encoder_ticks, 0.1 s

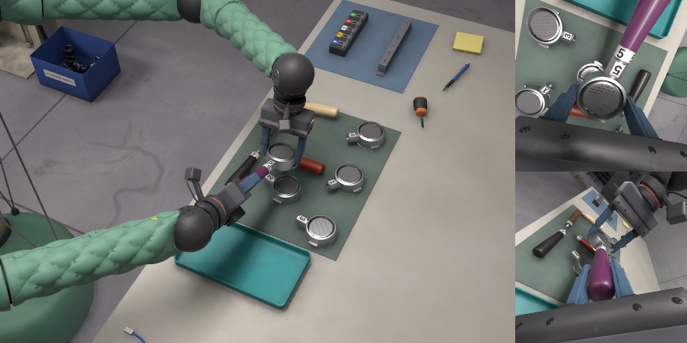R joints 92 20 -102 79 -16 31 45, 888 211 158, 0 94 -34, 55 28 79, 29. L joints 72 47 -60 85 86 -98 136, 887 348 124, 0 -22 -98, -98 -19 5, 69. Torso joints 621. Camera 1434 -529 1291, -37 53 -77, 84 54 -3
3095,2272,888,2952,1862,2396,2555,29,2866,2588,1369,3016,3031,933,3593,69,621

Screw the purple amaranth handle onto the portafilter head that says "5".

3142,2259,816,2951,1992,2393,2798,18,2868,2589,1368,3016,3033,935,3595,59,621
